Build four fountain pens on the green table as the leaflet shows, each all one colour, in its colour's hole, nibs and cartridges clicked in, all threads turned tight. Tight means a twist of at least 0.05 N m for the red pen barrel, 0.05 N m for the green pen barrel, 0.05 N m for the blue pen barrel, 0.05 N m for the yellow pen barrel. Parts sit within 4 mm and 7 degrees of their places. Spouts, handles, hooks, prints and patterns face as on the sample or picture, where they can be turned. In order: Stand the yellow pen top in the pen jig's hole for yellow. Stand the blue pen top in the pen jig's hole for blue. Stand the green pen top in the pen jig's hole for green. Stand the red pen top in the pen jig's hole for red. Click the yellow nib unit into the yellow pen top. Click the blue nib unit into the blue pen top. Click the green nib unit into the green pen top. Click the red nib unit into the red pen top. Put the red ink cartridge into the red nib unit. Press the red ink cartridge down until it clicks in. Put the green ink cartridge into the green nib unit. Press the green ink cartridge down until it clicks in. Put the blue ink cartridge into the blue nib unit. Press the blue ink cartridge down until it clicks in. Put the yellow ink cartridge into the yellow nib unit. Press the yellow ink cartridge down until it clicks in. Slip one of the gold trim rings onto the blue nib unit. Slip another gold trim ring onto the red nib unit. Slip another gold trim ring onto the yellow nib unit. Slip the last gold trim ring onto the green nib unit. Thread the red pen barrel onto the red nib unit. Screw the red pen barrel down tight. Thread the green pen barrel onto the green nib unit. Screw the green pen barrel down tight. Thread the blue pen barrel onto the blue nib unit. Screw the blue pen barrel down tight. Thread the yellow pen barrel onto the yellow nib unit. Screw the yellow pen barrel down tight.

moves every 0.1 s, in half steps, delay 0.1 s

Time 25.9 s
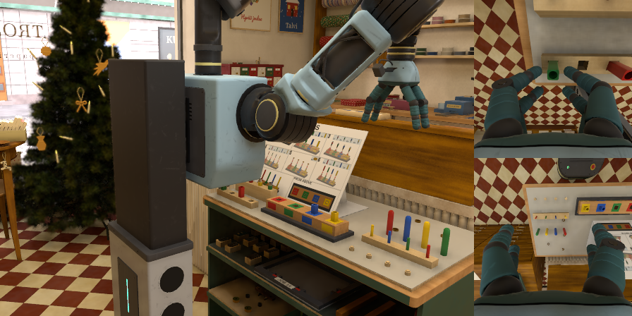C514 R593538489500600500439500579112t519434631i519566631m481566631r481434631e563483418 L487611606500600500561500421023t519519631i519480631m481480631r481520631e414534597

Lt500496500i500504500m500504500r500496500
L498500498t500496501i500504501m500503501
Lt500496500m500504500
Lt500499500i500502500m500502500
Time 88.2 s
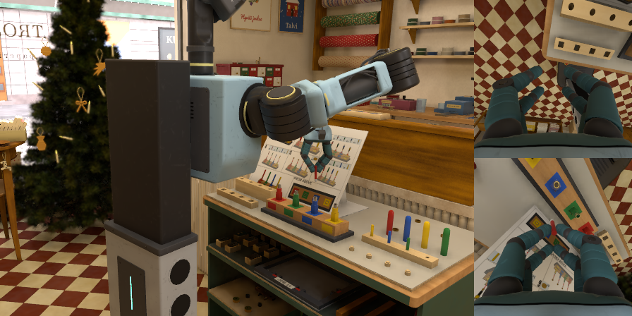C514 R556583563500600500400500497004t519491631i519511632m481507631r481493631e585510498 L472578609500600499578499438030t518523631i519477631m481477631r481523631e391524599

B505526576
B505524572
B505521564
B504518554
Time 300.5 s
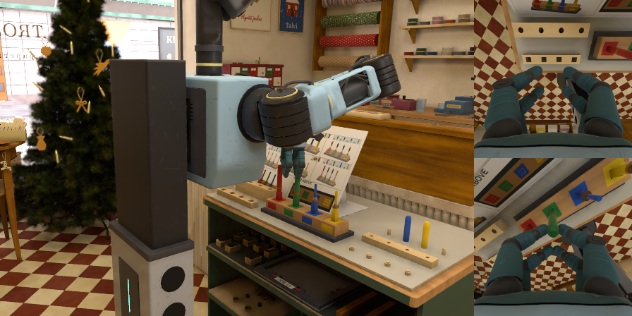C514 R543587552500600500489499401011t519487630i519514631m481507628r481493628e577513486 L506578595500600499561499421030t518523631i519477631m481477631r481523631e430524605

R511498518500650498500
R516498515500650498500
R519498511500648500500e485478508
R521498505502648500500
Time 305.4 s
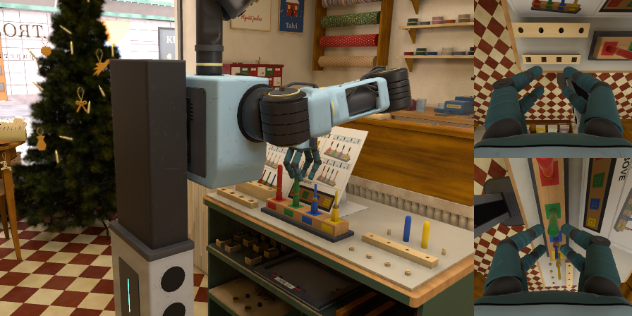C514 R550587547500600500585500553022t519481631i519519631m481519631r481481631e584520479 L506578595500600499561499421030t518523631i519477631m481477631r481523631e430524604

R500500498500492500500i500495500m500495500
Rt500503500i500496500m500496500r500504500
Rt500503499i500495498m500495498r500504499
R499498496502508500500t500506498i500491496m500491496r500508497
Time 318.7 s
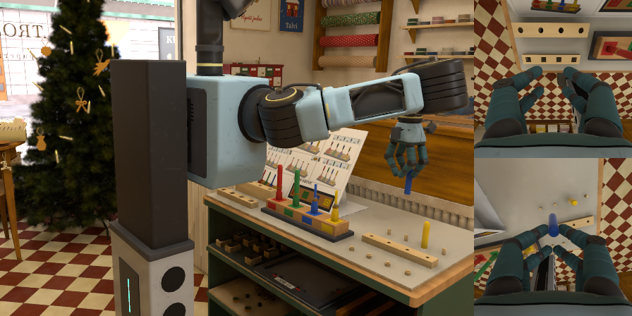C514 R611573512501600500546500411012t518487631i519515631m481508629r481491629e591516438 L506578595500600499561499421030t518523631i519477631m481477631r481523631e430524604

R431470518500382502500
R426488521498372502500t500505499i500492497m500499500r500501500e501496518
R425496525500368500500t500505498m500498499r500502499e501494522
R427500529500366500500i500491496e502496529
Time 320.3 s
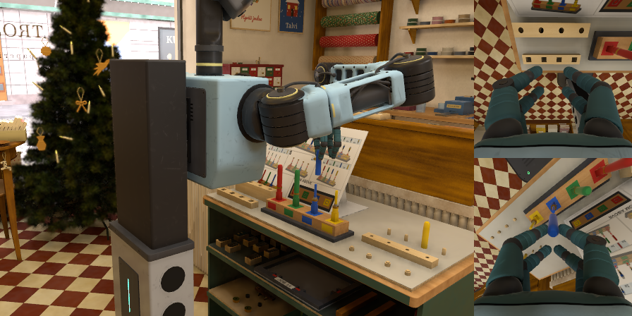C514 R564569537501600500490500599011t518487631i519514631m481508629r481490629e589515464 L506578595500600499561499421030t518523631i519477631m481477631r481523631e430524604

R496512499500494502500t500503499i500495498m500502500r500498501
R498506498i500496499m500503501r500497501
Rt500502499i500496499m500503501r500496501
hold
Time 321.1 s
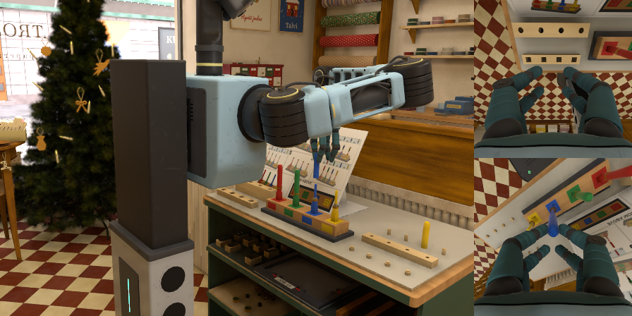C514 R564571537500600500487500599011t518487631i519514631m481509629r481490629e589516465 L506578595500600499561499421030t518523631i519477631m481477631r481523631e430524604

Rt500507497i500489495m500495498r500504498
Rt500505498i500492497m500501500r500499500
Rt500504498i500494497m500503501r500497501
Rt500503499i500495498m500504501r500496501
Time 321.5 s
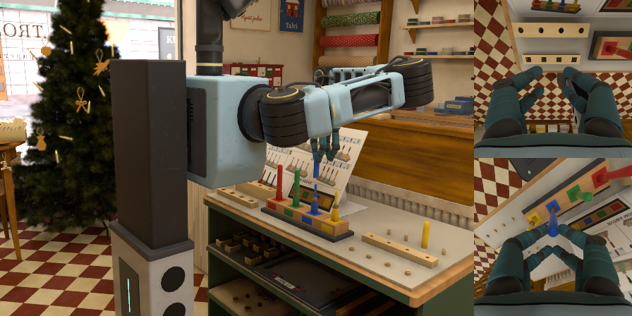C514 R564571537500600500487500599011t518487631i519515631m481507628r481491628e589516465 L506578595500600499561499421030t518523631i519477631m481477631r481523631e430524604

Rt500502500i500496499m500504502r500496502
R501500496t500503499i500493498m500501501r500499501
Rt500507498i500489496m500495499r500505499
Rt500506498i500491497m500496499r500504499
Rt500504498i500493497m500499499r500500499
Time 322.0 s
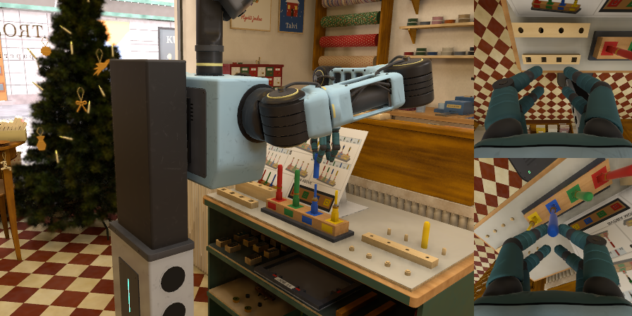C514 R564571537500600500487500599011t518487631i519514631m481508629r481491629e589516465 L506578595500600499561499421030t518523631i519477631m481477631r481523631e430524604

Rt500503499i500495498m500503501r500497501
Rt500502499i500496499m500504501r500496501
Rm500504501r500496501
R499506496i500497499m500503501
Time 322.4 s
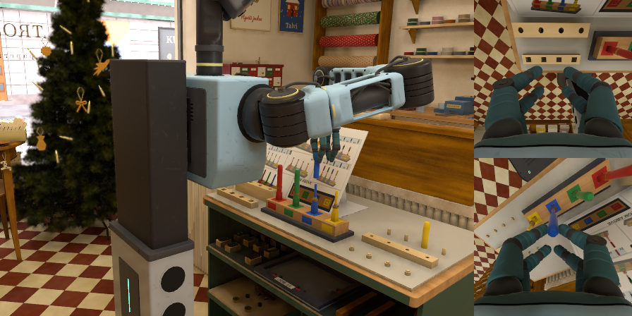C514 R564571537500600500487500599012t518486631i519515631m481510629r481488630e589516465 L506578595500600499561499421030t518523631i519477631m481477631r481523631e430524604

R499516496t500503499i500495498m500501500r500499500
R499530496t500506498i500490496m500495498r500505498
R501542496t500508497i500487495m500492497r500509497
R501552496t500509497i500487495m500492497
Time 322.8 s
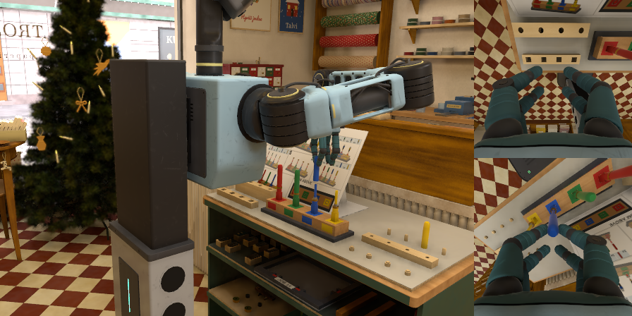C514 R564575537500600499487501599011t518487631i519514630m481508628r481491628e589517465 L506578595500600499561499421030t518523631i519477631m481477631r481523631e430524604

R500558498
R500556498t500506498i500490497m500499500r500501500
R500544498t500505499i500493498m500501501r500498501
R499528492502526498500t500503499i500494498m500503501r500497501
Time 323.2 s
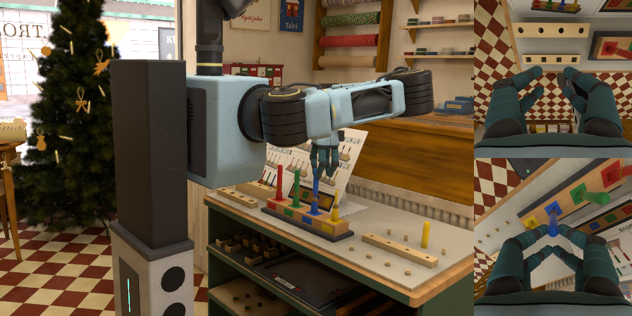C514 R564585537500600499487501599011t518487631i519514631m481506628r481492628e590522465 L506578595500600499561499421030t518523631i519477631m481477631r481523631e430524604

R498514486502572498500i500495498m500504501r500496501e501494492
R493506477502616500500t500502499i500496498m500504501r500496501
R492500474500640500500i500496499m500503501r500496501
R487500476500648500500i500497499m500503501
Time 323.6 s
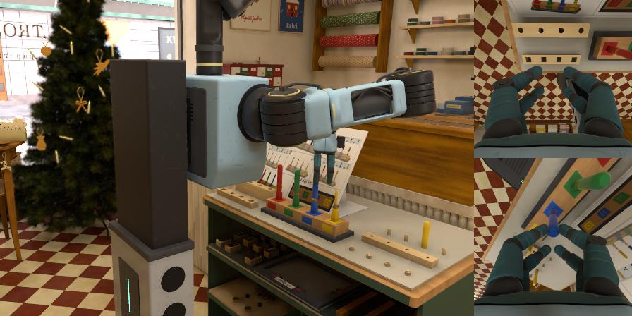C514 R564587535500600500529500596012t518487631i519515631m481510629r481489629e590521464 L506578595500600499561499421030t518523631i519477631m481477631r481523631e430524604

R485500480500650500500t500504499i500493498m500498500r500502500
R480500485500652500500t500507498i500489496m500494498r500506498
R477500489500652500500t500508497i500488495m500492497r500508497e495484505
R475500494500652500500t500506497i500490496m500496498r500504498
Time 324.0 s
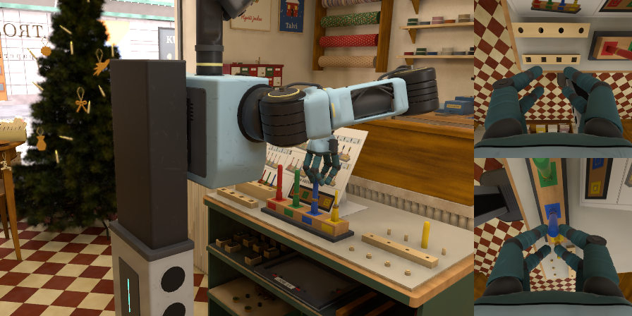C514 R560587532500600500596500529011t518487631i519514631m481507628r481491628e590519462 L506578595500600499561499421030t518523631i519477631m481477631r481523631e430524604

R474500500500650500500t500504498i500492497m500501500r500499500
R475500504500650500500t500503499i500494498m500503501r500497501
R478500509500650500500i500495498m500503501
R482500513502652500500t500506499i500491497m500499500r500502500e488484525
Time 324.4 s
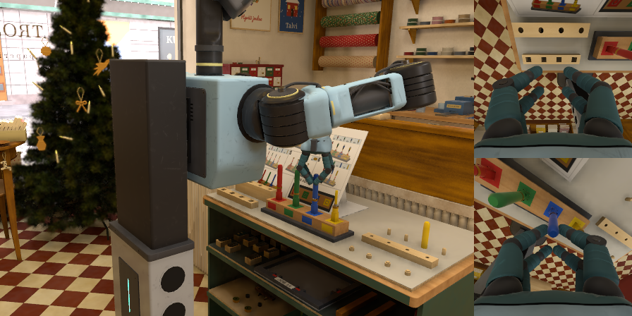C514 R556587532500600500584500445011t518487631i519514631m481508629r481490629e589517465 L506578595500600499561499421030t518523631i519477631m481477631r481523631e430524604

R485500518502652500500t500507498i500489496m500496499r500504499e489482523
R491500519502652500500e486482524
R495500521500650500500t500505498i500492497m500499500r500499500e489486523
R501500520500650500500t500504499i500494498m500502501r500497501e486484524
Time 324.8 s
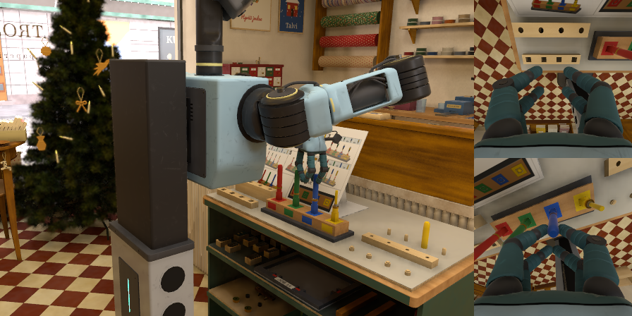C514 R555587536500600500522500402011t518487631i519514631m481506628r481492628e587514468 L506578595500600499561499421030t518523631i519477631m481477631r481523631e430524604

R505500521500650500500t500503499i500495499m500504501r500496501
R509500518500652500500i500496499m500504501
R516500517500652500500t500502499i500496499m500504501r500497501
R519500511500652500500i500496499r500497501
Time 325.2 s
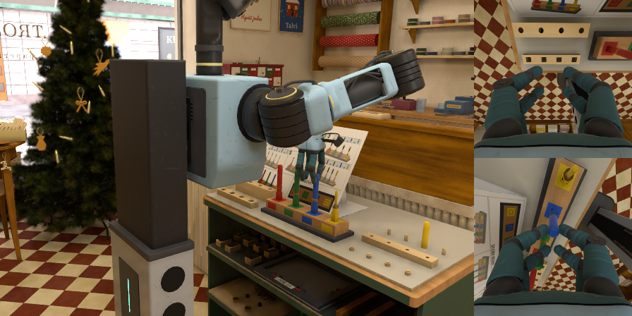C514 R556587540500600500430500428012t518487631i519515631m481510630r481488629e585511472 L506578595500600499561499421030t518523631i519477631m481477631r481523631e430524604

R521500507502650500500i500497499m500502501
R524500502502650500500i500496498m500501500r500499500
R525500498502650500500t501505498i500492497m500497499r500504499e492478497
R524500491500650500500t501506498i500490497m500495498r500506498
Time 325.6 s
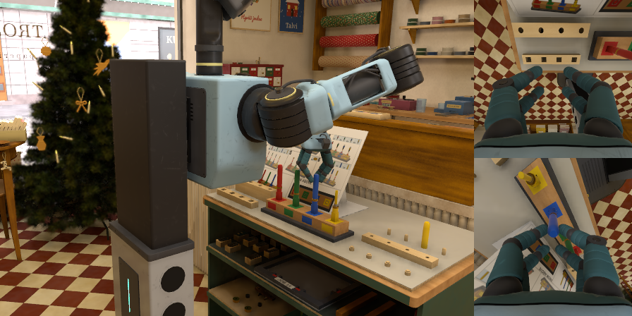C514 R560587541500600500400500507012t518487631i519515631m481511630r481487630e584509472 L506578595500600499561499421030t518523631i519477631m481477631r481523631e430524604

R522498487500650500500t500508497i500488496m500492497r500508497
R516498486500624500500t500508497i500487495m500493497r500507497
R510500489500578500500t500507498i500490496m500497499r500502499
Rt500505498i500492497m500501500r500499500
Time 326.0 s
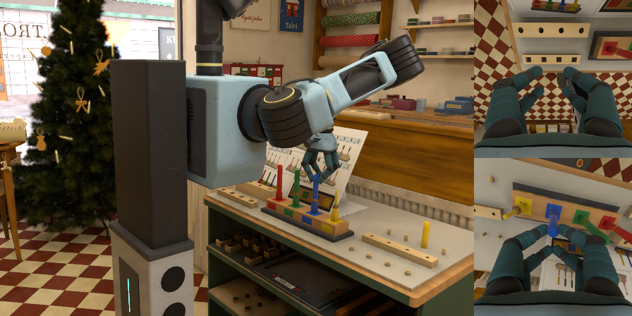C514 R563587539500600500431500573011t519487631i519514631m481506628r481493628e583505470 L506578595500600499561499421030t518523631i519477631m481477631r481523631e430524604

R501500496500510500500t500504499i500494498m500503501r500497501
Rt500503499i500495498m500504501r500496501
Ri500496499m500504502r500496502
Rt500502499i500497499m500502501r500498501
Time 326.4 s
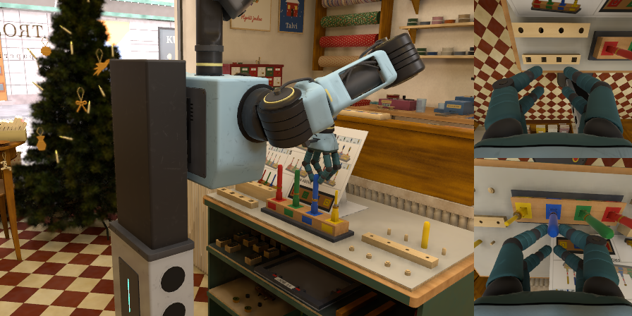C514 R563587539500600500435500576012t519487631i519515631m481510629r481489629e583505470 L506578595500600499561499421030t518523631i519477631m481477631r481523631e430524604

R500498498500504500500t500501500i500499500m500499500r500501500
R500498498500508500500t500499500i500501500m500499499r500501499
R498498498500504500500t500497500i500503500m500501499r500499499
R496500497500488500500t500495500i500505500m500504500r500496500
R491500503500446500500t500494500i500505500m500508501r500494501
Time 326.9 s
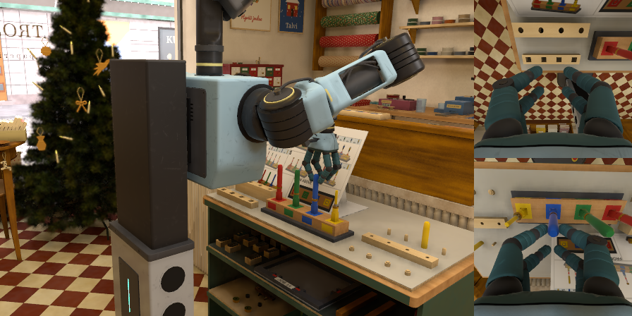C514 R563587539500600500436500577016t519485631i519517631m481510629r481489629e583505470 L506578595500600499561499421030t518523631i519477631m481477631r481523631e430524604

R485500506500400500500i500503500m500508502r500494502
R481498507500368500500t500498500i500501500m500507502r500495502
R477498505502354500500r500496501
R476498500502352500500
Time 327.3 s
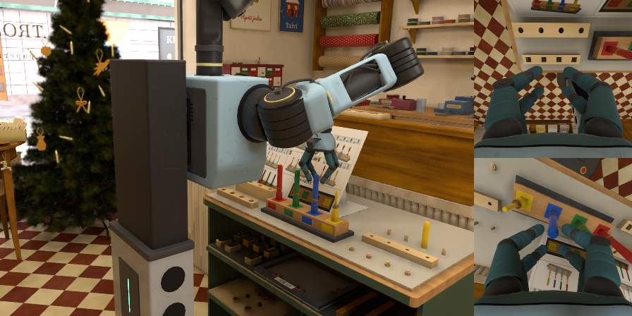C514 R561587541500600499405500532024t519480631i519520631m481518631r481482631e584508472 L506578595500600499561499421030t518523631i519477631m481477631r481523631e430524604

R477500494502350500500e506516503
R477500489500350500500m500501500
R480500485500350500500
R483498481500350500500
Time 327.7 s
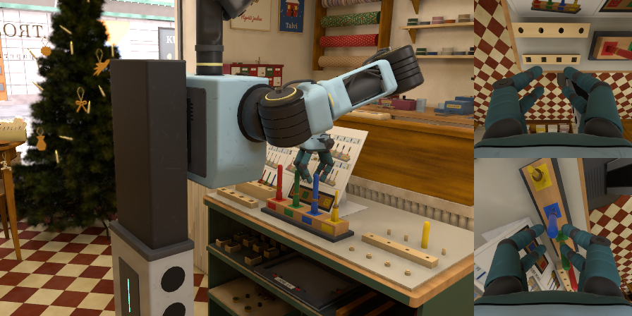C514 R557587540500600500415500448024t519480631i519520631m481519631r481481631e585511472 L506578595500600499561499421030t518523631i519477631m481477631r481523631e430524604

R487500478500350500500
R492500474500350500500
R496500475500350500500e511512481
R500498474500350500500
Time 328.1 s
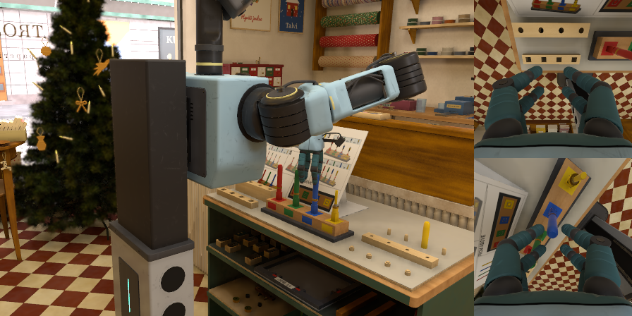C514 R555587537500600500485500401024t519480631i519520631m481520631r481481631e587514469 L506578595500600499561499421030t518523631i519477631m481477631r481523631e430524604

R506498475500350500500
R511500477500352500500
R515500480500352500500
R519500483500350500500e509514479
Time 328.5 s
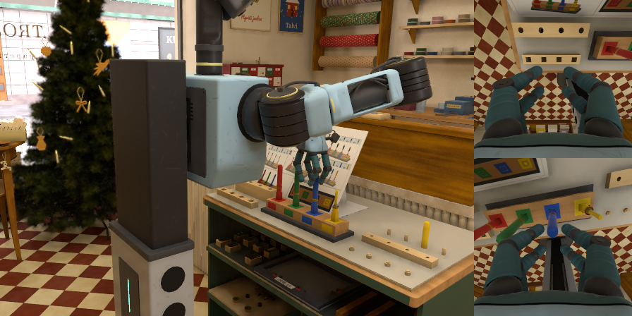C514 R556587533500600500566500425024t519480631i519520631m481520631r481480631e589517465 L506578595500600499561499421030t518523631i519477631m481477631r481523631e430524604

R520498487500350500500e507510481
R521500493500350500500e506510485
R523500497500350500500
R524500504500350500500
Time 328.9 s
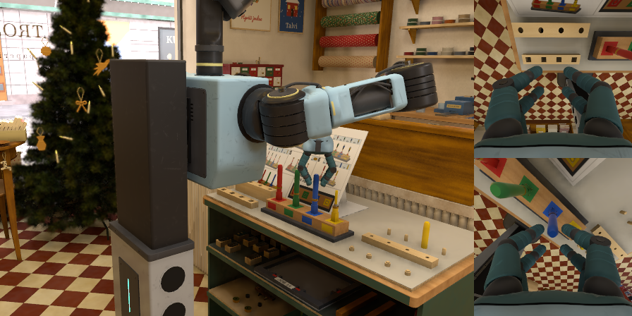C514 R559587532500600500600500491024t519480631i519520631m481520631r481480631e590518463 L506578595500600499561499421030t518523631i519477631m481477631r481523631e430524604

R521498507500350500500
R518498513500350500500
R514498516500350500500e498510512
R509500520500350500500e498510516
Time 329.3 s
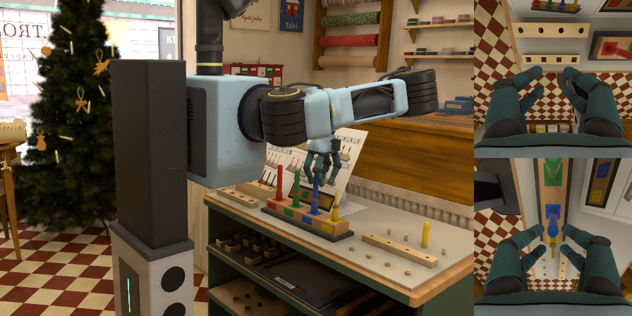C514 R563587533500600500563500578024t519480631i519520631m481520631r481480631e590521463 L506578595500600499561499421030t518523631i519477631m481477631r481523631e430524604

R505500519500358500500e495504519
R502500512500398500500e498508512
Re499504506
hold
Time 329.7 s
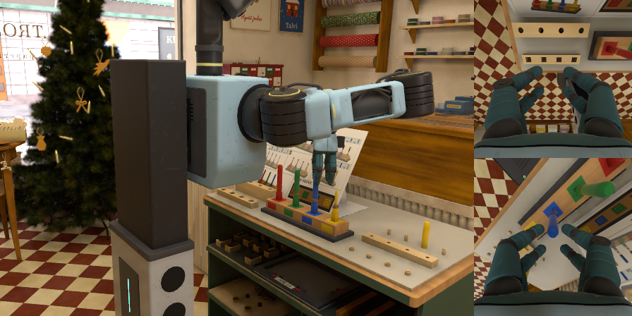C514 R564587537500600500494500600024t519480631i519520631m481520631r481480631e590522465 L506578595500600499561499421030t518523631i519477631m481477631r481523631e430524604

hold
hold
R498498498500494500500t500506500i500495500m500495500r500504501
R498498500500490500500
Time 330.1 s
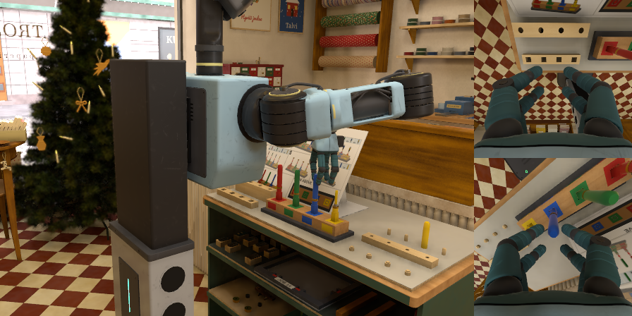C514 R564587537500600500490500599023t519481631i519520631m481519631r481481631e590522465 L506578595500600499561499421030t518523631i519477631m481477631r481523631e430524604

Rt500506500i500495500m500495500r500504500
R500500498t500502499i500498499m500498499
R501500496500508500500t500505498i500492498m500493498r500508497
R501500494500524500500t500508497i500488496m500489496r500512496
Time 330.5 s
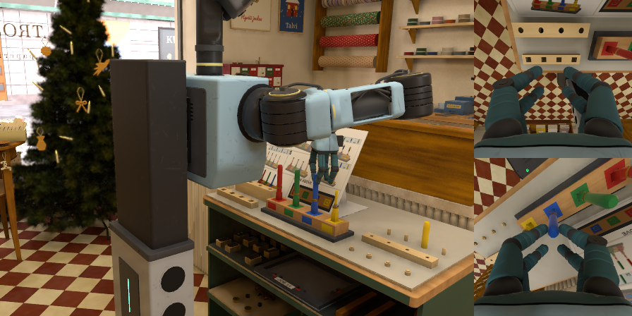C514 R564587537500600500487500599013t519486631i519515631m481514630r481486631e590522466 L506578595500600499561499421030t518523631i519477631m481477631r481523631e430524604

R498500488500564500500t500509497i500487495m500488495r500513495
R497498481502604498500
R493498477502634498500i500487495m500495498e502488484
R489498476500644500500e502488484
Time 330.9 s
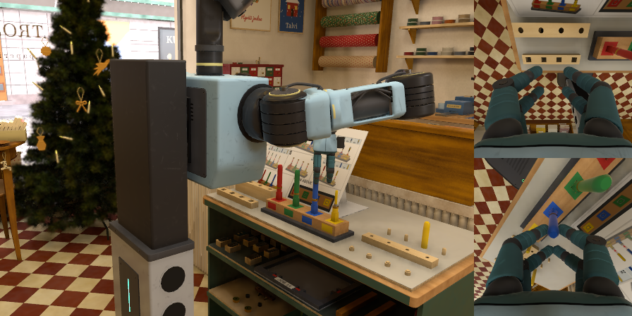C514 R564587535501600500536500593011t519487631i519514631m481506628r481494628e590522464 L506578595500600499561499421030t518523631i519477631m481477631r481523631e430524604

R485500478500648500500e499484492
R481500481500648502500
R480500487500650500500
R477500492500648500500
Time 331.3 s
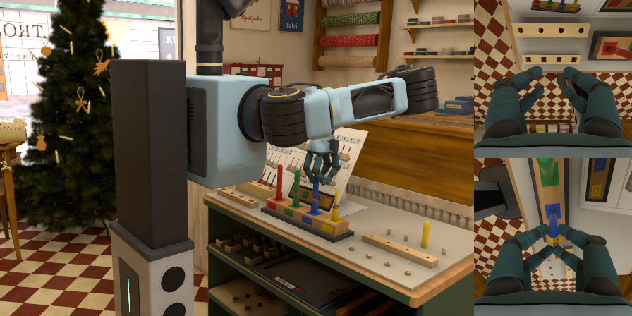C514 R561587532500600500594500534011t519487631i519514631m481506628r481494628e590519462 L506578595500600499561499421030t518523631i519477631m481477631r481523631e430524604

R476500498500648500500
R475498502500648500500e491482517
R477498507500650500500
R480498509500650500500
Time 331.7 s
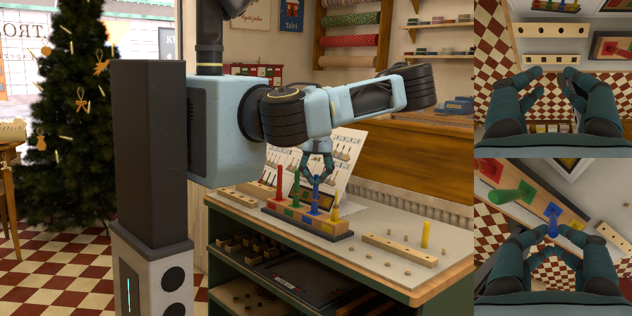C514 R557587532500600500587500451011t519487631i519514631m481506628r481494628e589517465 L506578595500600499561499421030t518523631i519477631m481477631r481523631e430524604

R484500514502650500500
R489500517502648500500
R493500519500648500500e489484523
R497498522500648500500
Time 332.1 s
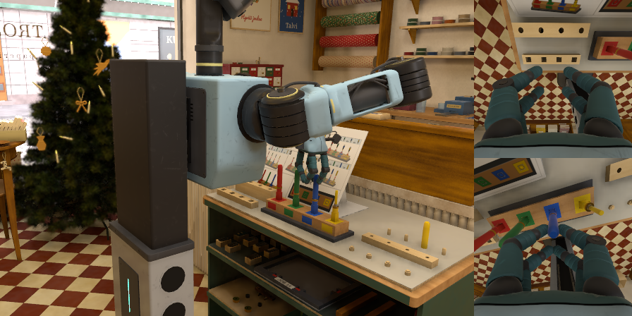C514 R555587535500600500519500402011t519487631i519514631m481506628r481494628e587515468 L506578595500600499561499421030t518523631i519477631m481477631r481523631e430524604

R503498521500650500500
R507498519500650500500
R512500516500648500500
R516500515500648500500
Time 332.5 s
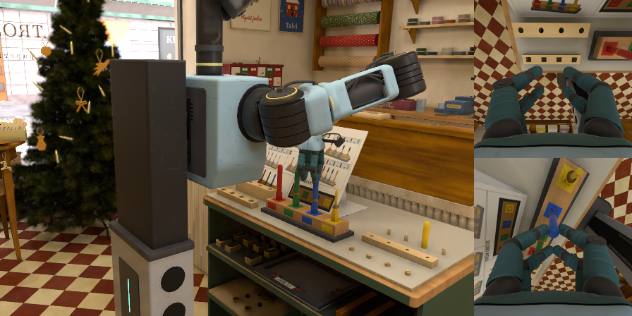C514 R556587539500600500437500422011t519487631i519514631m481506628r481494628e585512471 L506578595500600499561499421030t518523631i519477631m481477631r481523631e430524604

R519500509500648498500e491482507
R521498505500648498500e489476504
R522498501500648500500
R523498495502650500500
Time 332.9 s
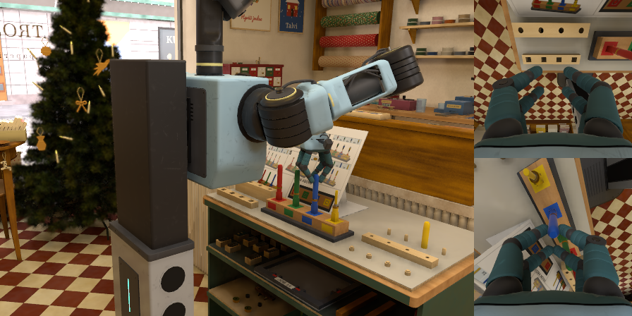C514 R559587541500600500400500497011t519487631i519514631m481506628r481494628e584509472 L506578595500600499561499421030t518523631i519477631m481477631r481523631e430524604

R522500491502650500500
R520500487500642500500
R514498488500600500500
R507498493500554500500
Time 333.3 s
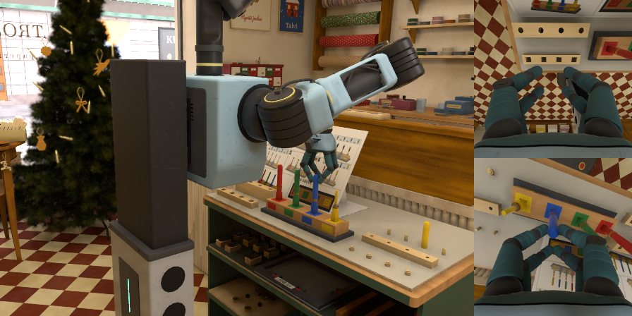C514 R562587540500600500428500570011t519487631i519514631m481506628r481494628e583506471 L506578595500600499561499421030t518523631i519477631m481477631r481523631e430524604

hold
hold
hold
hold
R499500496500504500500t500504499i500493498m500498499r500502499
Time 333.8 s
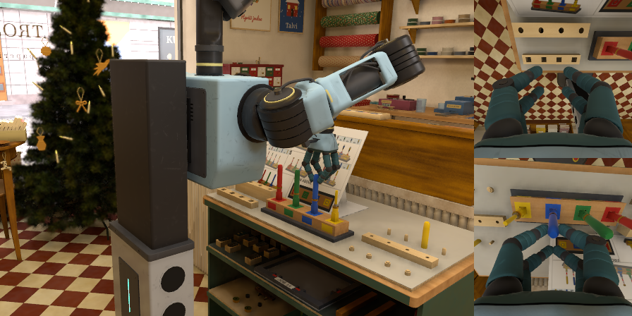C514 R563587540500600500434500575011t519487631i519514631m481506628r481494628e583506470 L506578595500600499561499421030t518523631i519477631m481477631r481523631e430524604

R501500496500508500500t500499500i500499500m500500499r500501500
R499498496500504500500t500498500i500502500m500502500r500498500
R498498498500488500500t500496500i500504500m500504500r500496500
R492498501500444500500t500495500i500506500m500507501r500492501
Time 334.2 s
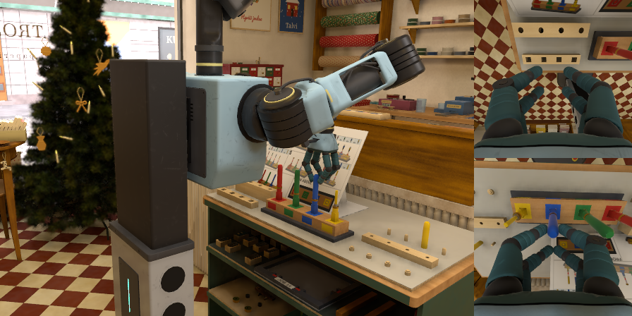C514 R563587540500600500435500576015t519485631i519516631m481508628r481492628e583505470 L506578595500600499561499421030t518523631i519477631m481477631r481523631e430524604

R487500506500400500500t500495500m500509502r500491502
R481500507500368500500t500497500i500502500m500508502r500491502
R477500505500356500500m500506502e504522511
R476498500500352500500m500504501r500496501e503516507
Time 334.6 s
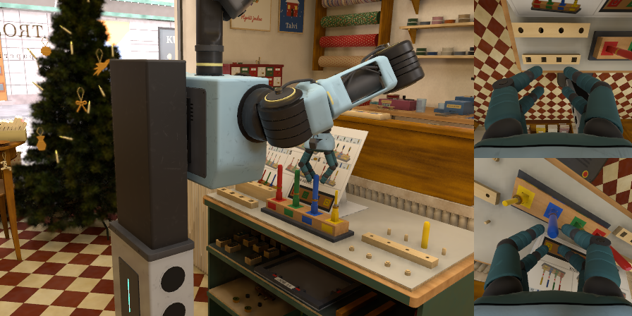C514 R560587541500600500402500521024t519480631i519520631m481517630r481483630e584509472 L506578595500600499561499421030t518523631i519477631m481477631r481523631e430524604

R477498494500350500500m500503501e503514505
R477498489500350500500r500498501
R480500485500350500500
R483500481500350500500
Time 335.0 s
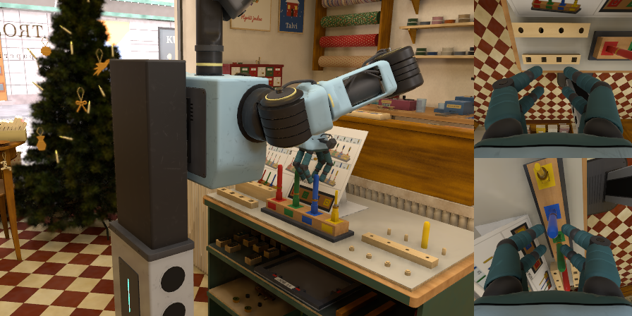C514 R556587540500600500421500439024t519480631i519520631m481520631r481481631e585511472 L506578595500600499561499421030t518523631i519477631m481477631r481523631e430524604

R487500478500350500500
R490500474500350500500
R496500473500350500500e511512481
R502500474500350500500
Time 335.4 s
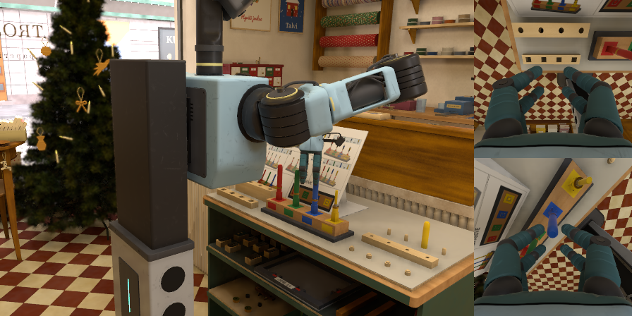C514 R555587536500600500497500400024t519480631i519520631m481520631r481480631e587514469 L506578595500600499561499421030t518523631i519477631m481477631r481523631e430524604

R508498475500350500500
R511498477500350500500
R513498480500350500500
R518500485500350500500
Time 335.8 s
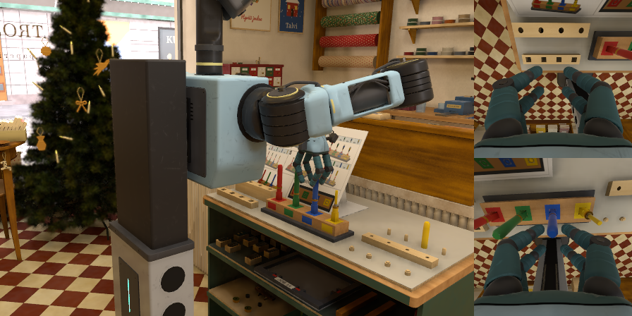C514 R556587533500600500574500433024t519480631i519520631m481520631r481480631e589517465 L506578595500600499561499421030t518523631i519477631m481477631r481523631e430524604

R520500487500350500500e507512483
R523500493500350500500e504508488
R525498498500350500500
R522498503500350500500
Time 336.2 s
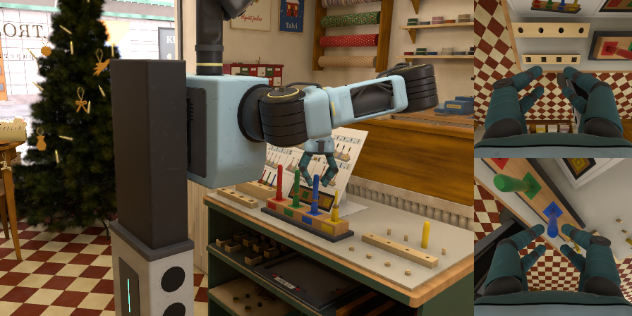C514 R560587532500600500599500514024t519480631i519520631m481520631r481480631e590519462 L506578595500600499561499421030t518523631i519477631m481477631r481523631e430524604

R521500507500350500500
R516500513500350498500
R514500516500350498500e498510516
R509498520500350500500e498508516
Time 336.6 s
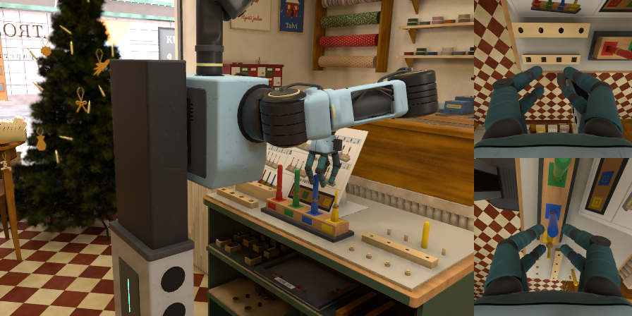C514 R563587534500600500553500585024t519480631i519520631m481520631r481480631e590521463 L506578595500600499561499421030t518523631i519477631m481477631r481523631e430524604

R505500519500358500500e495506521
R502500512500398500500
hold
R500498500500480500500
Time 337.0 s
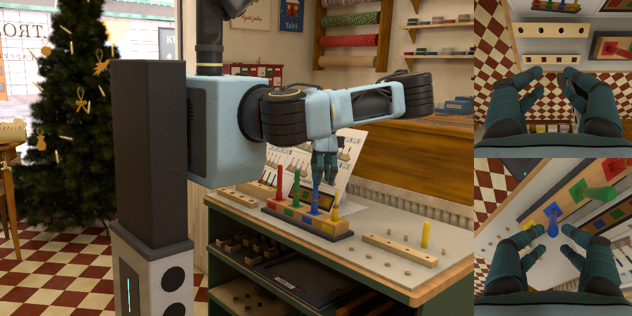C514 R564587537500600500491500600024t519480631i519520631m481520631r481480631e590522465 L506578595500600499561499421030t518523631i519477631m481477631r481523631e430524604

hold
hold
hold
R498500498500496500500t500505500i500495500m500496500r500505500
R498500498500492500500
